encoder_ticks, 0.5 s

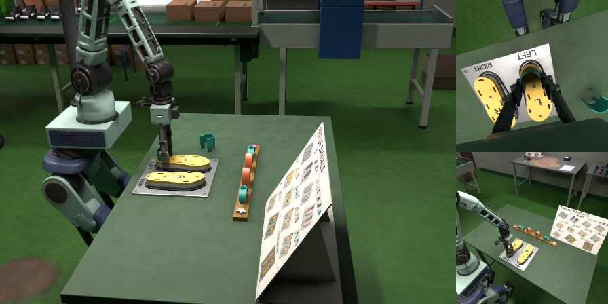R joints 23 11 0 141 0 29 -24, 303 -116 878, 0 0 -100, 0 100 0, 44. Torso joints 327. Base. Camera 719 -1611 1616, -12 89 -43, 99 13 -3
2308,2169,2045,3650,2052,2373,1779,44,327,0,0,2048

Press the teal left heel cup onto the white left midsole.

2303,2169,2044,3647,2047,2378,1787,34,328,0,0,2048
